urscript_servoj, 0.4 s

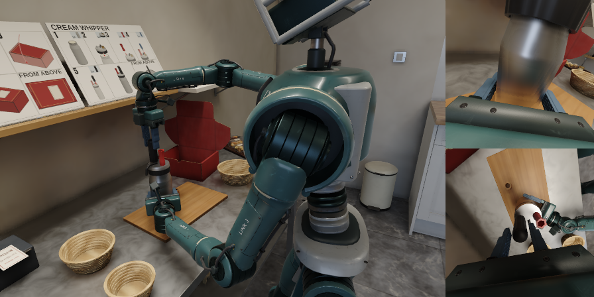R joints 100 24 -97 75 -81 90 165, 542 -118 273, 0 -1 -100, -91 40 0, 38. L joints 19 -1 -35 69 -83 25 -88, 527 -123 82, 52 -85 -10, -85 -52 1, 77. Torso joints 477. Base. Camera 25 696 598, 29 -89 -35, -95 -30 -3
servoj([1.7424, 0.4170, -1.6888, 1.3175, -1.4122, 1.5714, 2.8776]) # right
rq_move(168) # right
servoj([0.3386, -0.0138, -0.6180, 1.2044, -1.4515, 0.4415, -1.5393]) # left
rq_move(76) # left
set_torso([0.477])
set_base([0.000, 0.000, 0.0000])

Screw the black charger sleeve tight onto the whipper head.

servoj([1.7162, 0.4221, -1.6457, 1.3195, -1.4401, 1.5959, 2.0258]) # right
servoj([0.3381, -0.0127, -0.6185, 1.2076, -1.4505, 0.4412, -1.5331]) # left
rq_move(108) # left
set_base([0.000, 0.000, 0.0001])
